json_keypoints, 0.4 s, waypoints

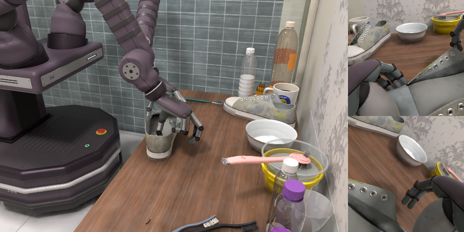R 664 -237 56, 2 -5 -100, 97 23 1, 77, tips 16 -4 140, 23 87 141, 7 87 140, -9 32 70, -22 32 63. L 568 -68 34, 11 -49 -87, -97 -23 0, 98, tips 15 14 139, 21 -99 140, 4 -98 140, -13 -93 136, -28 -96 121. Camera 879 -966 521, -26 85 -46, 96 29 0
{"right": {"points": [661.9, -230.9, 175.3, 617.0, -247.8, 55.2, 711.2, -226.1, 55.8], "thumb": [16.0, -4.4, 139.9], "index": [23.3, 87.4, 140.6], "middle": [6.6, 87.1, 140.1], "ring": [-9.2, 32.1, 69.9], "little": [-22.4, 31.9, 62.9]}, "left": {"points": [554.3, -9.5, 137.5, 510.7, -81.3, 33.6, 625.2, -54.5, 33.5], "thumb": [15.0, 14.0, 139.4], "index": [21.0, -99.4, 140.2], "middle": [3.9, -97.8, 140.2], "ring": [-12.7, -93.1, 135.9], "little": [-27.5, -95.6, 120.9]}}

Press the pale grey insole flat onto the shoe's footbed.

{"right": {"points": [659.8, -233.0, 154.7, 615.3, -249.3, 34.4, 709.2, -227.1, 35.3], "thumb": [15.5, -3.7, 139.9], "index": [23.5, 87.0, 140.4], "middle": [6.5, 86.5, 140.0], "ring": [-9.2, 32.1, 69.2], "little": [-22.4, 31.9, 62.5]}, "left": {"points": [555.0, -9.3, 137.3, 519.0, -79.3, 33.5, 617.8, -56.2, 33.3], "thumb": [15.9, 11.0, 140.4], "index": [20.8, -95.6, 140.5], "middle": [3.9, -96.7, 140.1], "ring": [-12.6, -93.0, 135.8]}}
